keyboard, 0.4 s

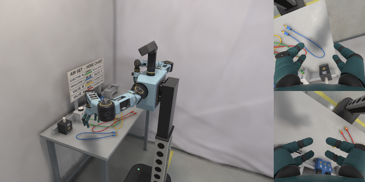R 28 731 1768, 0 100 0, 13 0 -99, 26, tips 19 -21 109, 19 22 109, -19 21 109, -19 -21 109. L -289 774 1108, 0 100 -2, -64 -1 -77, 74, tips 19 44 130, 19 -46 131, -19 -46 131, -19 46 131. Base. Camera 971, 2 42 91, 100 -4 0

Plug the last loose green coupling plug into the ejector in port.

L> a8 f41 w99 q12 x38 thumb 0 -16 -15 index 0 16 -16 middle 0 16 -16 ring 0 -16 -16
